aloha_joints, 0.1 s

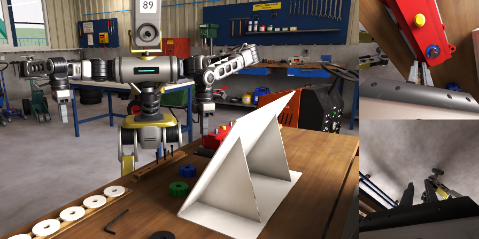R joints 110 82 -101 126 -83 95 -73, 330 -330 132, 1 0 -100, -89 -45 -1, 28. L joints 110 49 -116 109 -80 76 -26, 424 215 82, 0 0 -100, 99 16 0, 8. Torso joints 380. Base. Camera 1502 28 412, -96 8 -25, 9 100 -2
[1.923, 0.854, -2.028, 1.894, -1.404, 1.324, -0.447, 0.08, 1.922, 1.433, -1.769, 2.195, -1.445, 1.657, -1.279, 0.25, 0.380, 0.000, 0.000, 0.000]

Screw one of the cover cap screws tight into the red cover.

[1.909, 0.852, -2.006, 1.887, -1.407, 1.339, -0.935, 0.00, 1.922, 1.433, -1.769, 2.194, -1.445, 1.658, -1.280, 0.25, 0.380, 0.000, 0.000, 0.000]
